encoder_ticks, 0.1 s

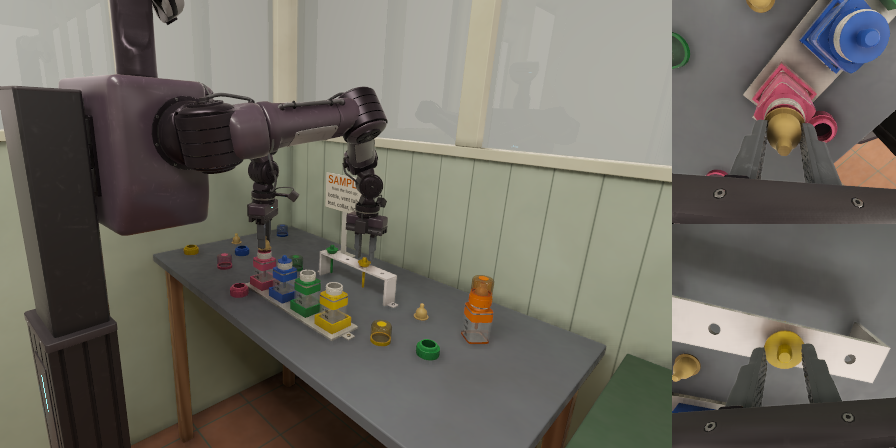R joints 101 17 -126 67 -62 22 -52, 594 -155 116, 0 0 -100, 25 -97 0, 31. L joints 104 23 -114 113 -68 5 118, 400 66 142, 0 0 -100, -86 -51 0, 29. Torso joints 770. Base. Camera -276 -826 518, 71 65 -27, 68 -73 4
3193,2241,611,2813,1338,2293,1454,31,3236,2313,746,3329,1274,2105,3396,29,770,0,0,2048

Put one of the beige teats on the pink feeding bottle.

3184,2239,610,2808,1344,2289,1453,31,3226,2310,741,3325,1280,2095,3395,25,770,0,0,2048
